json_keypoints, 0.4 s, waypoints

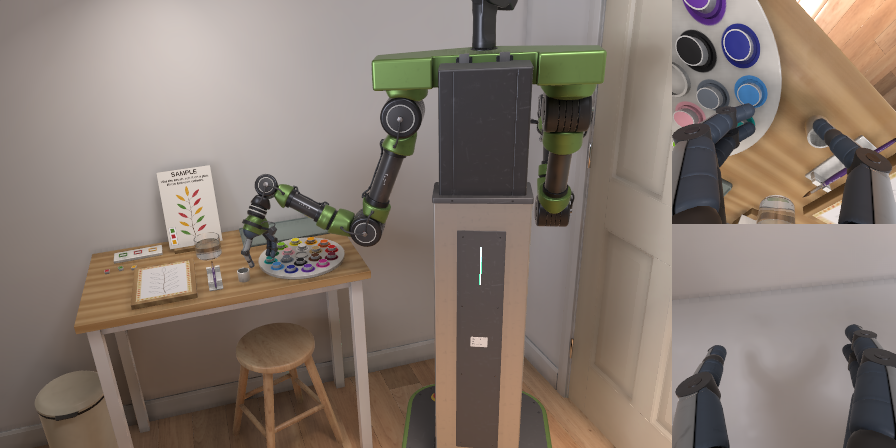R 618 -221 1156, 99 0 -13, 13 0 99, 126, tips 0 -75 146, 12 74 147, -12 74 147. L 36 692 865, 3 -2 -100, -87 50 -4, 64, tips 0 41 146, 12 -40 146, -12 -40 147. Base. Camera -1658 30 1746, 89 21 -40, 20 -98 -7
{"right": {"points": [499.2, -220.6, 1171.1, 609.1, -220.8, 1083.6, 627.4, -221.1, 1228.6], "thumb": [0.0, -75.0, 145.5], "index": [11.5, 73.7, 146.7], "middle": [-11.5, 73.7, 146.7]}, "left": {"points": [31.4, 694.2, 985.4, -0.8, 712.9, 863.8, 72.1, 671.3, 867.1], "thumb": [0.0, 41.4, 145.7], "index": [11.5, -39.8, 146.4], "middle": [-11.5, -39.7, 146.8]}, "base": [0.0, 0.0, 0.000]}

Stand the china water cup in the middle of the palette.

{"right": {"points": [499.1, -220.5, 1171.0, 609.1, -220.6, 1083.5, 627.3, -221.0, 1228.5], "thumb": [0.0, -74.8, 145.6], "index": [11.5, 73.6, 146.8], "middle": [-11.5, 73.6, 146.8]}, "left": {"points": [3.6, 742.4, 981.4, -38.5, 741.2, 861.3, 46.1, 743.6, 861.4], "thumb": [0.0, 41.0, 145.8], "index": [11.5, -40.3, 146.4], "middle": [-11.5, -40.0, 146.4]}, "base": [0.0, -0.2, 0.000]}
